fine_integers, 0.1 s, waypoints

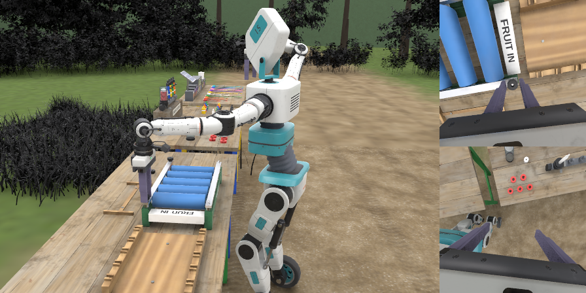R 309 -403 427, 0 0 -100, 0 -100 0, 128. L 283 766 117, 0 0 -100, -30 95 0, 37. Base. Camera -497 1870 721, 39 -87 -29, -91 -41 1
30900,-40284,42660,-31410,-9,4,12800,28295,76580,11682,-4717,31050,-28,3702,0,0,0

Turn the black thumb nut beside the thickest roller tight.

30902,-40272,42649,-31410,-8,4,12800,28326,76512,11683,-4436,31088,-11,2,36,-2,2
